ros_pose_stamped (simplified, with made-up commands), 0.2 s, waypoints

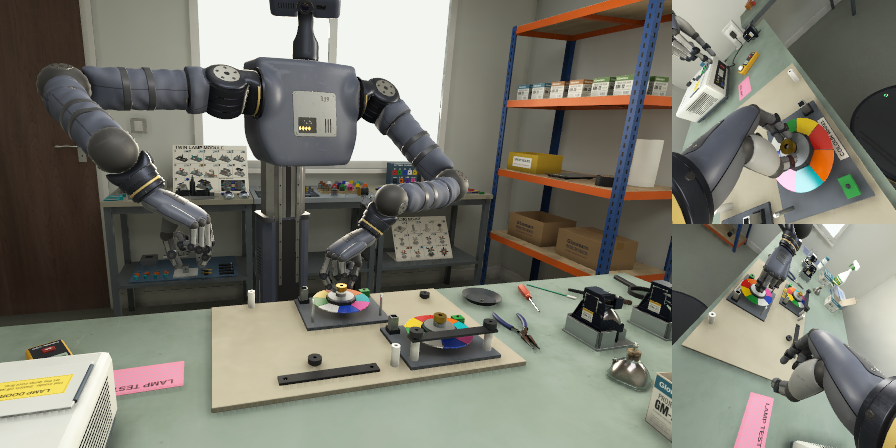R 401 -376 188, 0 0 -100, 34 94 0, 14, tips 15 27 124, 15 68 125, 6 44 74, -10 40 66, -21 39 60. L 371 -44 78, 0 1 -100, 18 98 1, 24, tips 17 -27 124, 24 -65 125, 6 -67 125, -10 -40 63, -21 -39 58. Base. Camera 1148 -489 444, -85 47 -24, 47 88 3
right_pose: {position: {x: 0.4008, y: -0.3762, z: 0.1877}, orientation: {x: 0.171, y: 0.985, z: 0.001, w: 0.000}}
right_gripper: {position: 0.0142}
right_thumb: {thumb_x: 0.0150, thumb_y: 0.0265, thumb_z: 0.1245}
right_index: {index_x: 0.0153, index_y: 0.0676, index_z: 0.1253}
right_middle: {middle_x: 0.0062, middle_y: 0.0439, middle_z: 0.0742}
right_ring: {ring_x: -0.0099, ring_y: 0.0400, ring_z: 0.0658}
right_little: {little_x: -0.0213, little_y: 0.0386, little_z: 0.0599}
left_pose: {position: {x: 0.3706, y: -0.0443, z: 0.0777}, orientation: {x: -0.088, y: -0.996, z: -0.003, w: 0.001}}
left_gripper: {position: 0.0238}
left_thumb: {thumb_x: 0.0168, thumb_y: -0.0271, thumb_z: 0.1241}
left_index: {index_x: 0.0242, index_y: -0.0654, index_z: 0.1251}
left_middle: {middle_x: 0.0064, middle_y: -0.0665, middle_z: 0.1246}
left_ring: {ring_x: -0.0095, ring_y: -0.0397, ring_z: 0.0635}
left_little: {little_x: -0.0213, little_y: -0.0390, little_z: 0.0575}
base: {forward: 0.0000, left: 0.0000, turn_left: 0.000}

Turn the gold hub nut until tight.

right_pose: {position: {x: 0.4009, y: -0.3757, z: 0.1879}, orientation: {x: 0.171, y: 0.985, z: 0.001, w: 0.000}}
right_gripper: {position: 0.0138}
right_thumb: {thumb_x: 0.0151, thumb_y: 0.0272, thumb_z: 0.1246}
right_index: {index_x: 0.0149, index_y: 0.0677, index_z: 0.1254}
right_middle: {middle_x: 0.0060, middle_y: 0.0432, middle_z: 0.0737}
right_ring: {ring_x: -0.0099, ring_y: 0.0401, ring_z: 0.0659}
right_little: {little_x: -0.0211, little_y: 0.0386, little_z: 0.0600}
left_pose: {position: {x: 0.3689, y: -0.0450, z: 0.0775}, orientation: {x: 0.142, y: -0.990, z: -0.001, w: 0.000}}
left_gripper: {position: 0.0242}
left_thumb: {thumb_x: 0.0163, thumb_y: -0.0273, thumb_z: 0.1241}
left_index: {index_x: 0.0243, index_y: -0.0673, index_z: 0.1247}
left_middle: {middle_x: 0.0064, middle_y: -0.0664, middle_z: 0.1246}
left_ring: {ring_x: -0.0096, ring_y: -0.0397, ring_z: 0.0636}
left_little: {little_x: -0.0210, little_y: -0.0390, little_z: 0.0576}
